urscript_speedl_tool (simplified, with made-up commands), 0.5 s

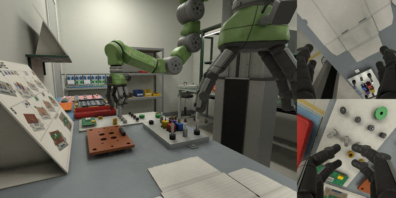R -149 148 761, 0 100 0, 80 0 -60, 21, tips 19 -19 147, 18 18 147, -18 18 146, -18 -18 146. L 164 54 272, 0 100 0, -98 0 19, 126, tips 18 74 147, 18 -74 147, -18 -74 147, -18 74 147. Base. Camera 228, 0 16 99, 100 1 0

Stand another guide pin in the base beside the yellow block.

right: speedl(in_tool([0.001, 0.000, 0.030, 0.00, 0.00, 0.00]), a=5)
right: rq_move(213)
right: set_thumb([0.000, 0.000, 0.000])
right: set_index([0.000, 0.000, 0.000])
right: set_middle([0.000, 0.000, 0.000])
right: set_ring([0.000, 0.000, 0.000])
left: speedl(in_tool([0.000, 0.000, 0.000, 0.00, 0.00, 0.00]), a=5)
left: rq_move(0)
left: set_thumb([0.000, 0.000, 0.000])
left: set_index([0.000, 0.000, 0.000])
left: set_middle([0.000, 0.000, 0.000])
left: set_ring([0.000, 0.000, 0.000])
set_base([0.000, 0.000, 0.000])
